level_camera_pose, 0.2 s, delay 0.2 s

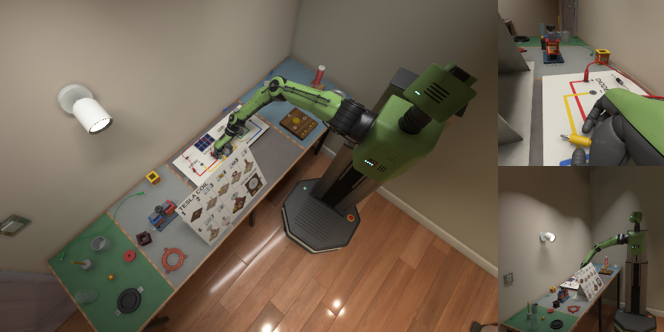R -119 1217 635, 13 87 -47, -96 0 -27, 13, tips 17 27 106, 17 67 108, 7 43 75, -10 40 66. Base. Camera 1238, 1 90 44, 100 -1 0
R470804409513587453404500473013t500500500i500500500m500500500r500500500 B500500500

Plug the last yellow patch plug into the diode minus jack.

R470805409513587453404500473007t500504499i500495500
